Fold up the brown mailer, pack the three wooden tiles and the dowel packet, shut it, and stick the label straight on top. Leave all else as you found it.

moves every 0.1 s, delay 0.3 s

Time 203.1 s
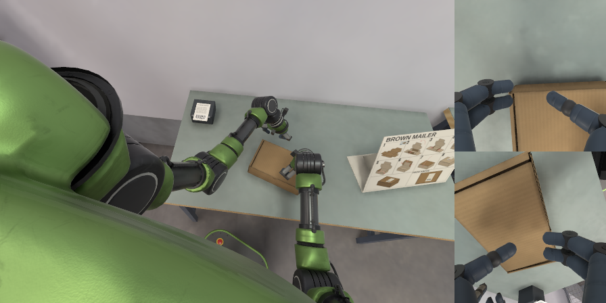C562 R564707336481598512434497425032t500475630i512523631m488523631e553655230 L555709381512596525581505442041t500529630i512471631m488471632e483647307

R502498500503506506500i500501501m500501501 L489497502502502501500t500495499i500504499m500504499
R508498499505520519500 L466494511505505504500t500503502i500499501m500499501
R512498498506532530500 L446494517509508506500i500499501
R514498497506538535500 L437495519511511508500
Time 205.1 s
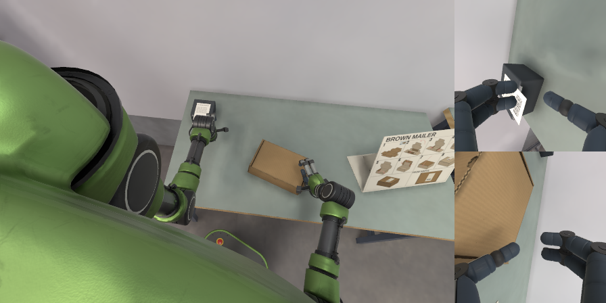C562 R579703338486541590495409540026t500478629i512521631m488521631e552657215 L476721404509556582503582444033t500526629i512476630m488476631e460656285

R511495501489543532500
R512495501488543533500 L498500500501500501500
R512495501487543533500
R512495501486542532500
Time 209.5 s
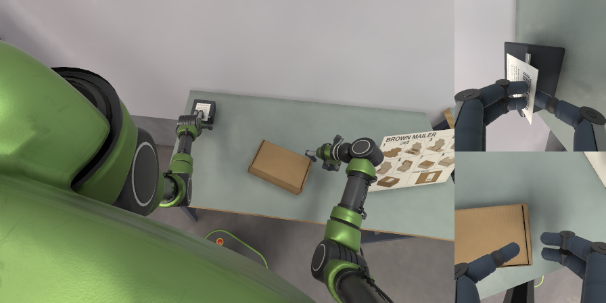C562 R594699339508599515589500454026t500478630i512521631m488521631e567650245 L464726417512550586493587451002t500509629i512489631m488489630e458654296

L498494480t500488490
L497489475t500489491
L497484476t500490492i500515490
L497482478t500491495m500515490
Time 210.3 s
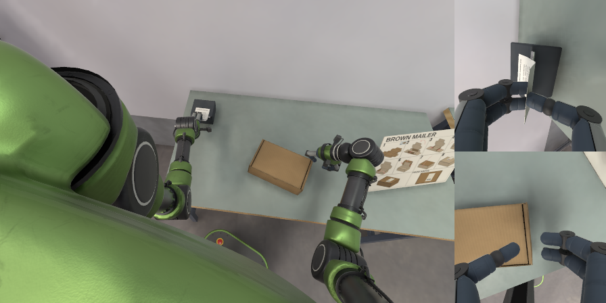C562 R594699339508599515589500454026t500478630i512521631m488521631e567650245 L463719409512550586493587450000t500503624i512492630m488492630e458656285

L496466466
L495461461
L496466467
L498478478t500491496i500516487m500516488
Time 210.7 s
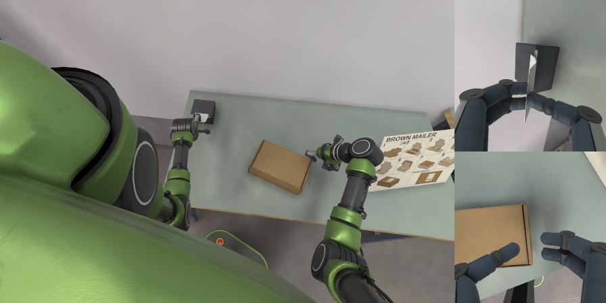C562 R594699339508599515589500454026t500478630i512521631m488521631e567650245 L462712402512550586493586450000t500503624i512493631m488493630e458656278

hold
hold
hold
Lt500492497
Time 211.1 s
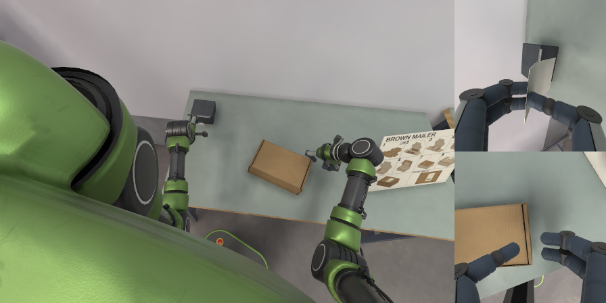C562 R594699339508599515589500454026t500478630i512521631m488521631e567650246 L461702393512550586493587450000t500503625i512493631m488493630e459656267

L502499497
L518495490500501500500
L537492482500503500500
L552490476500504500500
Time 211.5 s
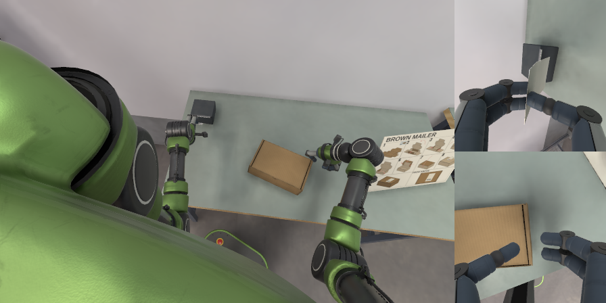C562 R594699339508599515589500454026t500478630i512521631m488521631e567650245 L461702392512550586493587450000t500503625i512493631m488493630e459656266

L559491473500505500500t500492498i500517486m500517487
L562492473501505500500
L562494473501506499500
L562496474500507499500
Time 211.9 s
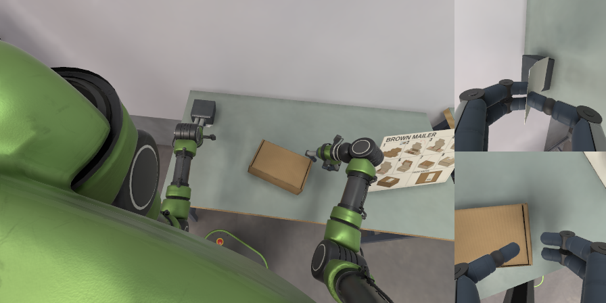C562 R594699339508599515589500454026t500478630i512521631m488521631e567650245 L472700387514550585492586450000t500503625i512493631m488493630e458656263

L562496475500509499500
L562496476500511499500
L562495476500512499500
L562495475500512499500t500493499m500517486
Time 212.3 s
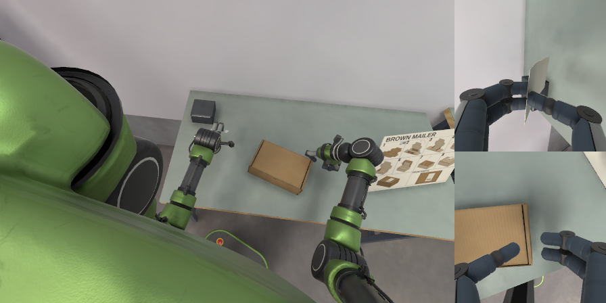C562 R594699339508599515589500454026t500478630i512521631m488521631e567650245 L495698378520550584488587452000t500503625i512493630m488493631e453655260

L562496474500511499500
L562499472500510500500
L561502472500508500500
L561505472500506500500i500517485
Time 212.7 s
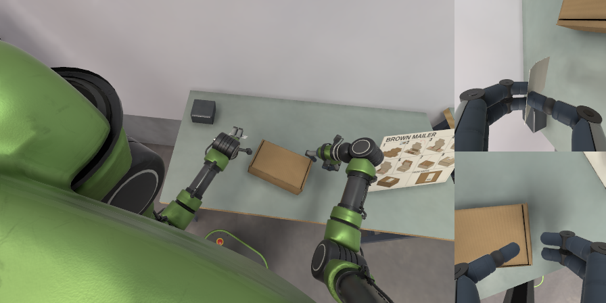C562 R594699339508599515589500454026t500478630i512521631m488521631e567650245 L516697370531550581483587454000t500504626i512493630m488493631e451656263

L561508472499505500500
L561509472500504500500
L561510472500504500500
L561510472
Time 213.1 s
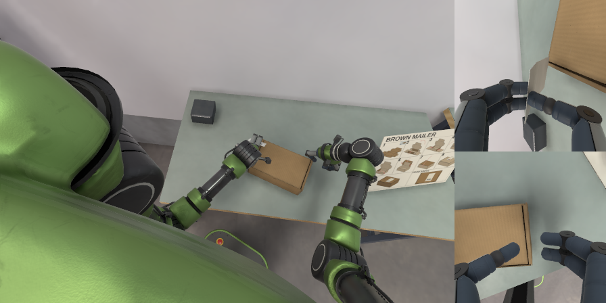C562 R594699339508599515589500454026t500478630i512521631m488521631e567650245 L534698362536549579479587455000t500504626i512493630m488493631e452656267

L558511473499503500500t500494500i500517484m500517485
L540515477
R497500502 L519520481
R486505515496500503500 L502523484
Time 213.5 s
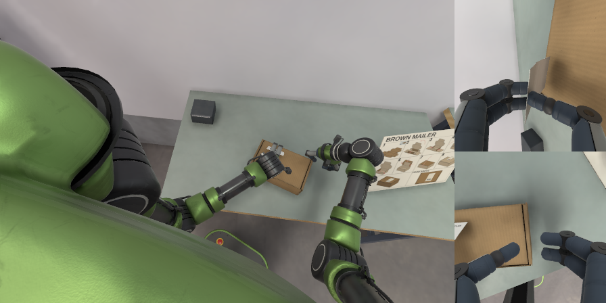C562 R594699339508599515589500454026t500478630i512521631m488521631e567650245 L554702353538549578478587456000t500504626i512493630m488493631e460657274

R474511532492500506500 L494524485
R464515544489500508500 L492525487496501501500
R462516548489500509500 L492524488493501503500
R471511535 L495517492
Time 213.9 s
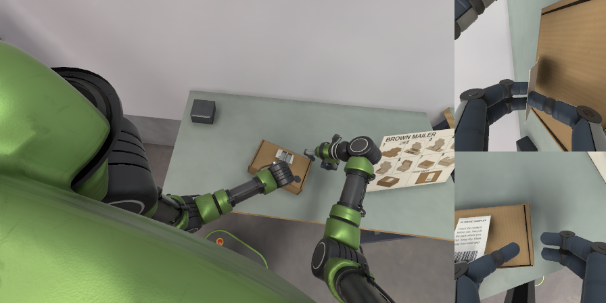C562 R592700342506599513589501454026t500478630i512521631m488521631e567649247 L560708347539550577477587456000t500504626i512493630m488493630e464656277

R483505518496500504500
R493501505
Lt500494500i500517483m500517483
hold
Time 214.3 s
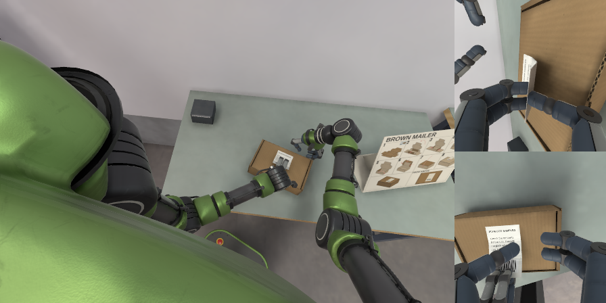C562 R582705354498600502589503454026t500478630i512521631m488521631e570640263 L559715343538555574475583451000t500504626i512493630m488493630e464656275

hold
R491505502 L501500501500499500500
R481510504 L502500502500498500500
R472514505
